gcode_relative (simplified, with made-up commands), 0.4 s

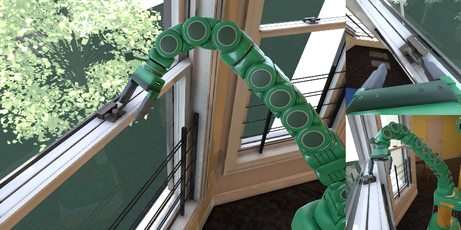R 776 -231 1378, 59 21 -78, 33 -95 0, 94. Camera 813 453 1829, -19 -79 -58, -97 24 -1

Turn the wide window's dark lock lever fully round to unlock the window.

G91 G1 X-12.3 Y21.4 Z-1.6 A0.3 B-0.1 C-4.1 S94.0
